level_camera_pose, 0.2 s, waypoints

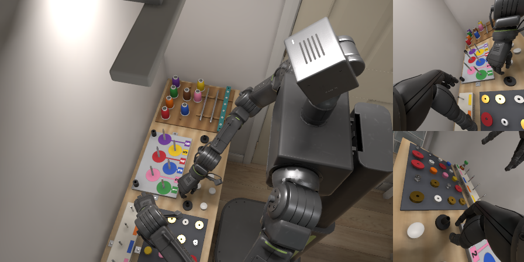R -29 1151 471, 1 100 0, -85 1 -52, 8, tips 13 24 104, 13 54 104, 5 36 62, -9 34 55, -18 33 49. L -144 1005 354, 0 100 0, 39 0 -92, 81, tips 13 10 103, 18 -89 104, 3 -89 105, -11 -90 102, -24 -88 86. Base. Camera 1201, 0 83 56, 100 0 0
R493788368501600500415501448008t500500500i500500500m500500500r500500500l500500500 L464751338500600500539500408081t500500500i500500500m500500500r500500500l500500500 B500500500

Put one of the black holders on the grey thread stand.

R492787367501600500415501448017t500494501i500506501m500500501r500500501l500500501
